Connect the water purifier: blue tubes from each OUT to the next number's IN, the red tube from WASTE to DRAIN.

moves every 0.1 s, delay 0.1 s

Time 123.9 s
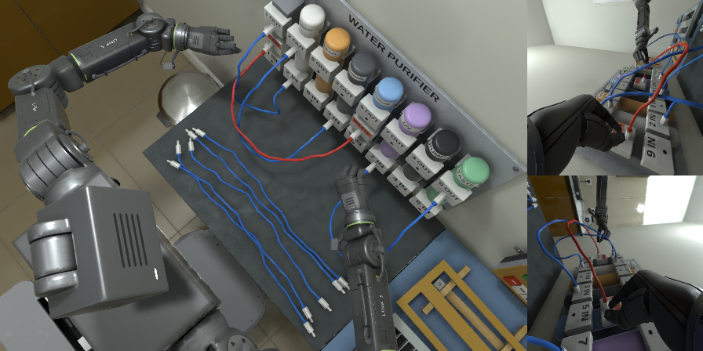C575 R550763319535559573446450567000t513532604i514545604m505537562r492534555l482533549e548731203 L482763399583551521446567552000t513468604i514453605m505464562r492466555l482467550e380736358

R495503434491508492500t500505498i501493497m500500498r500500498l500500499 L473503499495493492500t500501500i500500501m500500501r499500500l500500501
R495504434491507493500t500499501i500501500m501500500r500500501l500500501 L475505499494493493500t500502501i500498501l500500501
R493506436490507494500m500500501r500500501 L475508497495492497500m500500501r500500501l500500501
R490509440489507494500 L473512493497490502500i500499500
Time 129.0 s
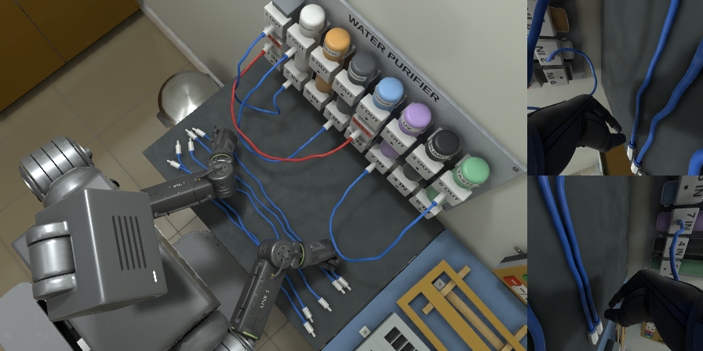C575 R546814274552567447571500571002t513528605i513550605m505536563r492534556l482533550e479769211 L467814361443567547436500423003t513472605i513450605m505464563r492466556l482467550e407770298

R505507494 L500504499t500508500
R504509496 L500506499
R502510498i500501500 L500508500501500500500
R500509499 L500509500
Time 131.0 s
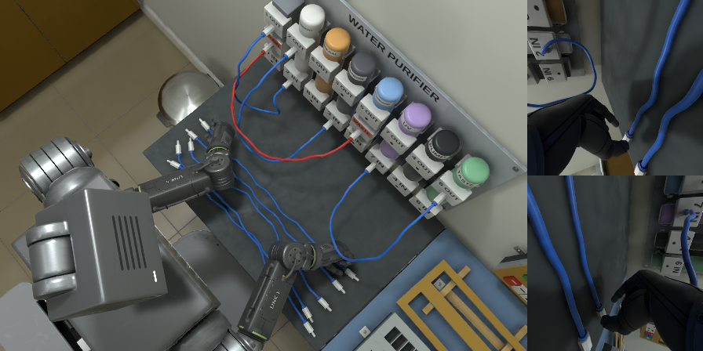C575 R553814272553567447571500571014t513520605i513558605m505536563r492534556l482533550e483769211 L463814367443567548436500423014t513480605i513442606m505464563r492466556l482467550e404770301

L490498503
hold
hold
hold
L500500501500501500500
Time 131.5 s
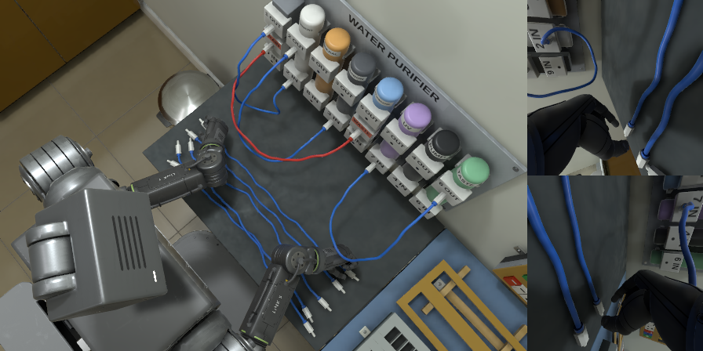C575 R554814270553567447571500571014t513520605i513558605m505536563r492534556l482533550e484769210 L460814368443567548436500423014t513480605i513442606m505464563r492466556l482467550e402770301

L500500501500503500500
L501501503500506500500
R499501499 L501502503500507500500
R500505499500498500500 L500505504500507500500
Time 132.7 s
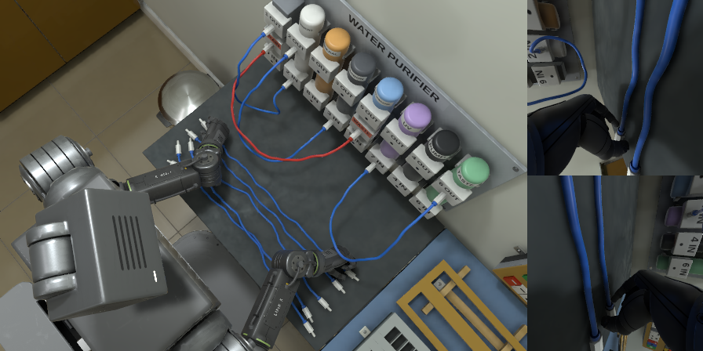C575 R555820271556566451566500575014t513520605i513558605m505536563r492534556l482533550e485769209 L461820370449566554427500432014t513480605i513442606m505464563r492466556l482467550e399769304

hold
Rt500506500i500495500 Lt500494500i500506500
hold
Ri500495500 Lt500494500i500506500
Rt500505500i500495500 Lt500495500i501506500
Rt500505500i500495500 Lt500495500i501506500
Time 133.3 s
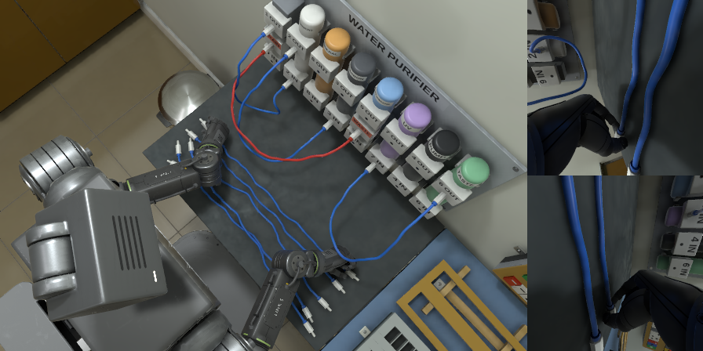C575 R555820271556566451566500575007t513526605i513554605m505536563r492534556l482533550e485769209 L461820370449567554427500432007t513474605i513447606m505464563r492466556l482467550e399769304

Rt500503500i501494500 Lt500498499i500503499
Rt500504498i501495498m500500499 Lt501493497i501507497m500500499r500500499l501500499
Rt501509497i502491497m500500498r500500498l500500498 Lt501489496i502511496m500500497r500500497l501500498
Rt501513495i502488495m500500497 Lt501487496i502512496
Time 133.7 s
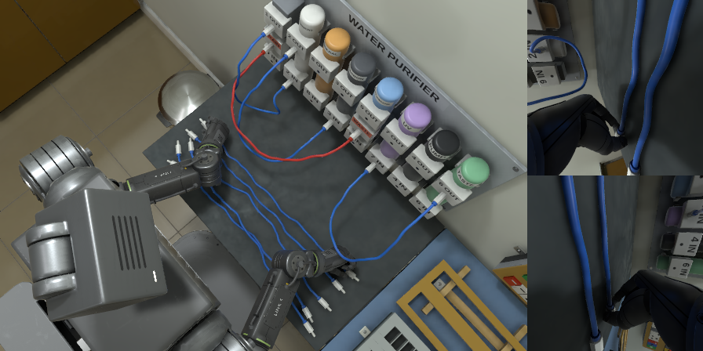C575 R555820271556566451566500575004t513527605i513551606m505536562r492534556l482533550e485769209 L461820370449567554427500431004t513473604i513450605m505464562r492466555l482467550e399769304

Rr500500497l501500498 Lm500500497l501500498
R499499500t501513496m500500497l501500498 Lm500500497r500500498l500500498
R499499500500499500500r500500498 Lr500500498
Rm500500497r500500498l500500498 Lm500500497r500500498l500500498
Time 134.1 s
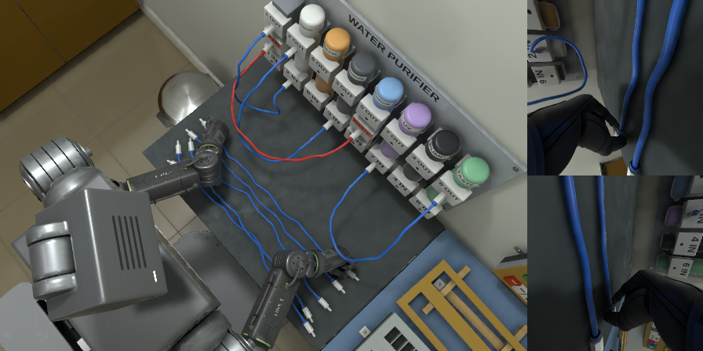C575 R555820271556566451566500575003t513528604i514550605m505537560r492534553l482533548e485769209 L461820370449567554427500432004t513473604i513450606m505463559r492466553l483467548e399769304

R499499500
Rm500500497r500500498l500500498 L499499499t502488496m500500497r500500498l500499498
hold
Rt502513496m500500498r500500498l500501498
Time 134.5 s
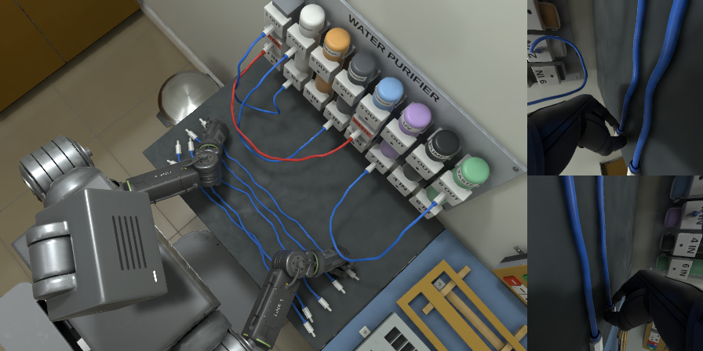C575 R555820271557566451565500576003t512528604i513551605m505537556r492533550l482533545e485769208 L461820370449567554427500432003t513472604i513450606m505463555r492467550l482466545e399769304

Rm500500498r500501498 Lm500499498r500499498l500499498
hold
hold
R499492499t502512496m500501499r500501499l500501499 L499494499
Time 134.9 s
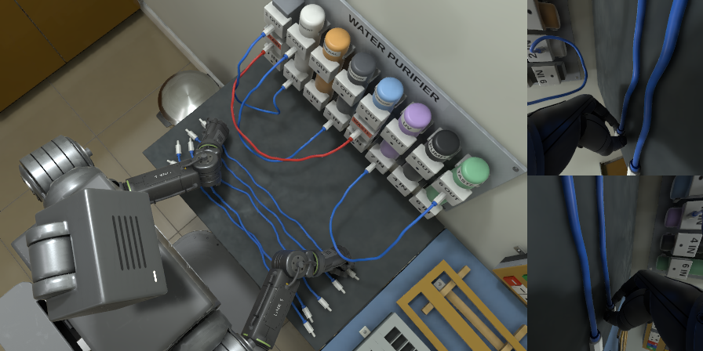C575 R555820271557566451565500576003t513528604i513551605m505537554r492534548l482534544e485769208 L461820370449567554427500432004t513472604i513450606m505462553r492466548l482465543e399769304

R499486498 L497487497m500500499r499499499
R497479497501500499500e500498490 L492481491501501498500
R494477495502499499500 L485478483503503496500e472493491
R491480492504496497500r499501499 L476479474506505493500e457486486
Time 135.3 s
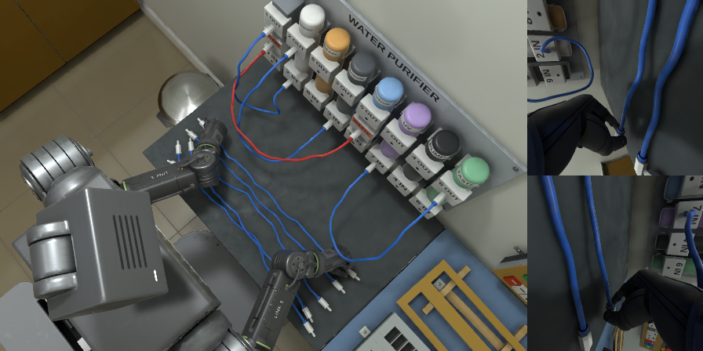C575 R554814270557567452565499576003t513528604i513551605m505538553r492535548l482535543e485768206 L459814368451567556426502433004t513472604i513450606m505462552r491465547l482465543e394768302

R489485489505494496500 L470480467509507490500e447479482
R488491489505490496500 L473477470511509487500
R488493490503486497500 L482471478512509485500
R489494492502483498500 L492465488512509484500
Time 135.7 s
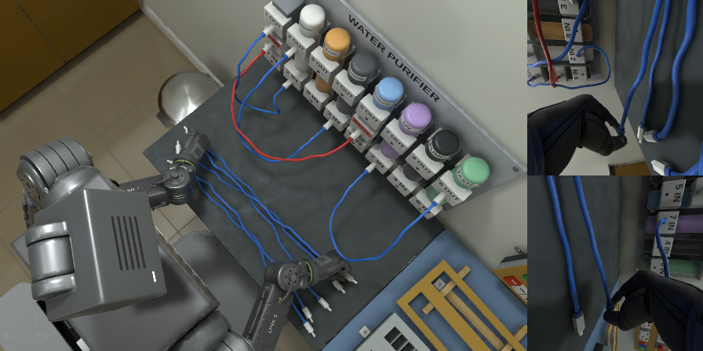C575 R551810267564567461558492581003t513528604i513551605m505538553r491536547l482535543e484766198 L451807359464566566422518440004t513472604i513450606m505462552r491465547l482465543e380763298

R491495493502481499500 L499462494512509483500
R493496494503480500500 L503461495512509482500
R495496495503479500500 L505462492512509482500
R497496496504479500500 L506463485511509482500
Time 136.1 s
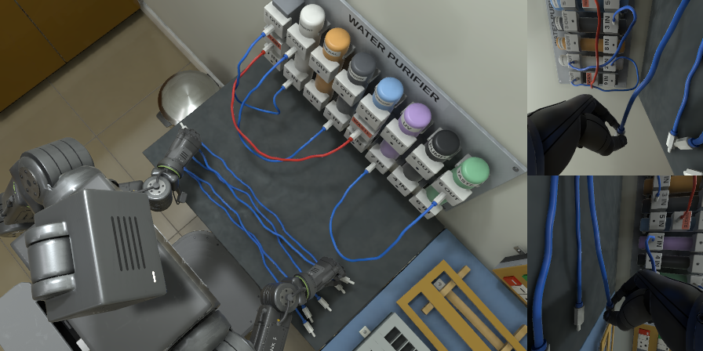C575 R548808266572567481534489593003t513528604i513551605m505538553r491536547l482535543e489758183 L451792356488561579423545454004t513472604i513450606m505462552r491465547l482465543e367754297

R500496497504479501500 L506464479511509482500e483487505
R504497497505478501500 L507466473510508483500e486489504
R506498498506478502500 L508468470509508483500
R508498499507478502500 L509470469508509483500
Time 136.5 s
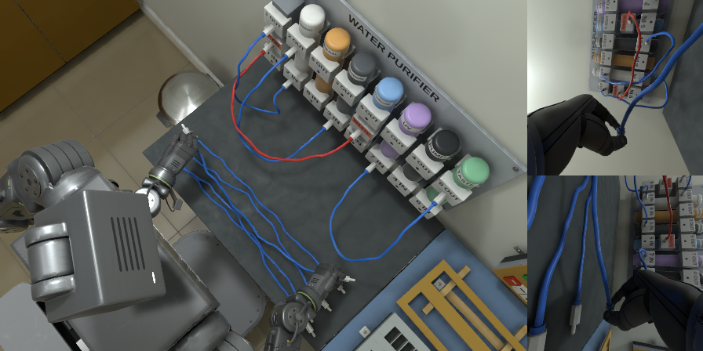C575 R548806265574567502512484598003t513528604i513551605m505538553r491536547l482535543e495752176 L454781349506552585430563466004t513472604i513450606m505462552r491465547l482465543e363751298

R508499501507479502500 L511470469508510483500
R508499504507479503500 L515470472507512484500
R508499507507480503500 L519471476505515486500
R507499510508482504500 L524473484504519489500
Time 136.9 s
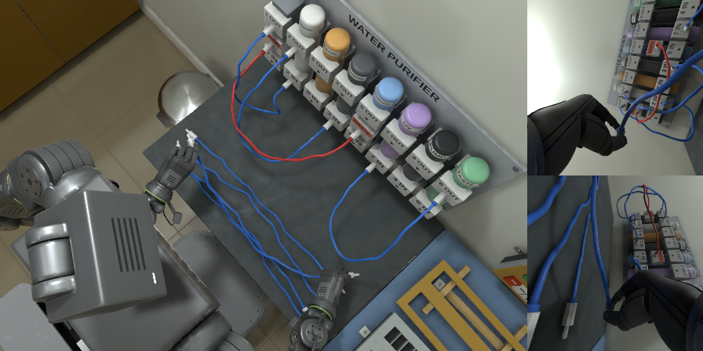C575 R551806267568568527487476596003t513528604i513551605m505538553r491536547l482535543e500747172 L459770338526542587440578480004t513472604i513450606m505462552r491465547l482465543e360749300

R506499513508484505500 L527475490502521492500
R505499515508487505500 L530478497500522495500
R504499517507489505500 L531480502499523498500
R504500517506491505500 L532482505499523499500
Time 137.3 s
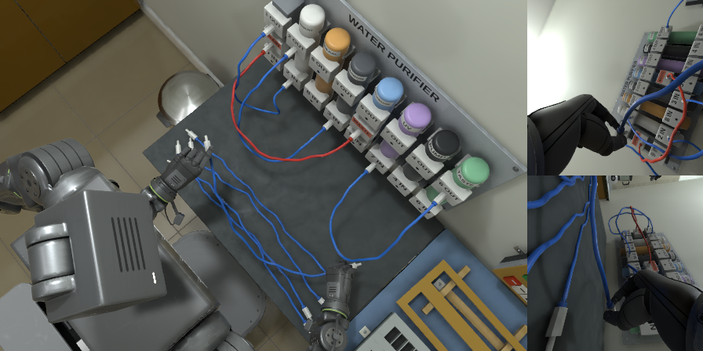C575 R553806272558568545471466589003t513528604i513551605m505538553r491536547l482535543e501749175 L469761334550537578445583496004t513472604i513450606m505462552r491465547l482465543e360749309

R504500518506492505500 L532483507498523501500
R503500518506493506500 L532484508498523501500
R503500518506493506500e505512518 L533485509498523501500
R503500518506493505500e506512519 L533485509498523501500
